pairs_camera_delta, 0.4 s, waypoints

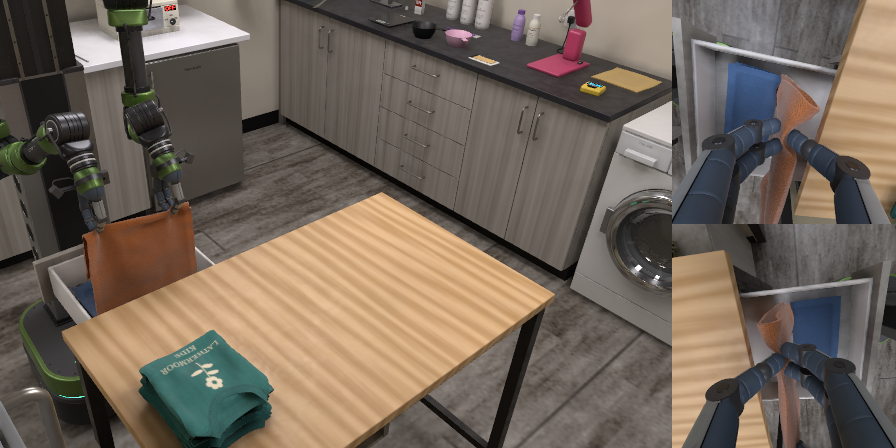R -566 3 1498, -2 85 53, -65 -42 64, 0, tips 0 -7 146, 12 5 147, -12 6 147. L -422 -43 1620, -3 85 53, 73 38 -56, 4, tips 0 11 145, 12 -11 147, -12 -8 146. Base. Camera 1851, 5 -83 -56

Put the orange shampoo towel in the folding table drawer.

R: position x=-58 y=+1 z=+78 rotation rx=-5.1 ry=+2.1 rz=-3.9 grip=+1 thumb thumb_x=+0 thumb_y=+23 thumb_z=-13 index index_x=+0 index_y=-19 index_z=-10 middle middle_x=+0 middle_y=-19 middle_z=-10 | L: position x=-59 y=+1 z=+79 rotation rx=-5.1 ry=+2.3 rz=-4.0 grip=-4 thumb thumb_x=+0 thumb_y=-20 thumb_z=-10 index index_x=+0 index_y=+16 index_z=-7 middle middle_x=+0 middle_y=+16 middle_z=-8 | base forward=+0 left=+0 turn_left=+0.0
